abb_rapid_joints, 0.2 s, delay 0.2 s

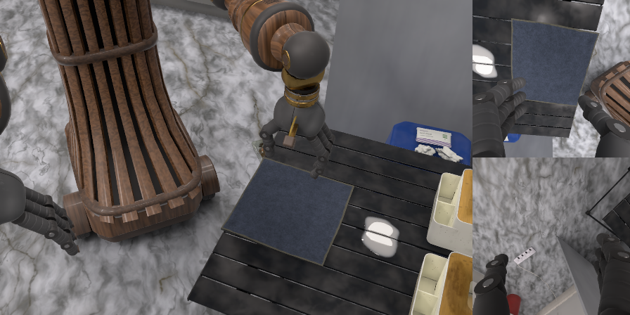R joints 26 0 89 0 -115 -90, 579 -237 697, 0 0 -100, 0 100 0, 126, tips 0 -75 145, 23 74 147, 0 74 147, -23 74 147. L joints 2 4 99 4 -102 47, 457 258 572, 0 0 -100, -68 -73 0, 78, tips 0 50 145, 23 -46 147, 0 -46 147, -23 -46 147. Torso joints 609. Camera 1053 -97 1263, -66 26 -71, 37 93 -1
T_ROB_R: MoveAbsJ [26.2,0.0,89.0,0.0,-115.1,-90.0], vmax, fine, tool0;
T_ROB_R: g_MoveTo 126.1;
T_ROB_R: Set_thumb [0.0,-75.3,145.1];
T_ROB_R: Set_index [23.0,73.6,146.7];
T_ROB_R: Set_middle [0.0,73.6,146.8];
T_ROB_R: Set_ring [-23.0,73.6,146.8];
T_ROB_L: MoveAbsJ [2.4,3.6,99.5,3.8,-102.1,47.5], vmax, fine, tool0;
T_ROB_L: g_MoveTo 78.1;
T_ROB_L: Set_thumb [0.0,50.2,145.4];
T_ROB_L: Set_index [23.0,-45.6,146.9];
T_ROB_L: Set_middle [0.0,-45.6,146.9];
T_ROB_L: Set_ring [-23.0,-45.6,146.9];
Set_torso [609.1];

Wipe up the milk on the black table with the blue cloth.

T_ROB_L: MoveAbsJ [4.0,2.2,97.4,2.2,-101.6,44.2], vmax, fine, tool0;
T_ROB_L: g_MoveTo 73.0;
T_ROB_L: Set_thumb [0.0,47.6,145.1];
T_ROB_L: Set_index [23.0,-46.1,146.9];
T_ROB_L: Set_middle [0.0,-46.1,146.9];
T_ROB_L: Set_ring [-23.0,-46.1,146.9];
